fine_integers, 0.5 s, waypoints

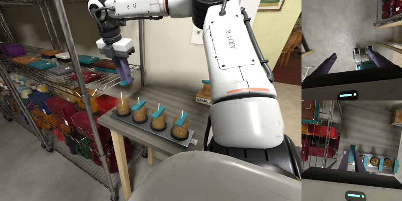R 467 -499 166, -1 -29 -96, -100 1 0, 21. L 396 193 329, 0 0 -100, 0 -100 0, 128. Base. Head -61 31. Camera 114 -79 386, 42 -75 -52, -87 -49 0
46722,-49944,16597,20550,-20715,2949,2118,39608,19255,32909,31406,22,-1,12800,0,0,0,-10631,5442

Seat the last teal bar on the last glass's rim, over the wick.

46996,-48881,15741,20589,-20747,2913,18,39598,19258,32917,31397,17,-6,12800,-12,-4,0,-10622,5441
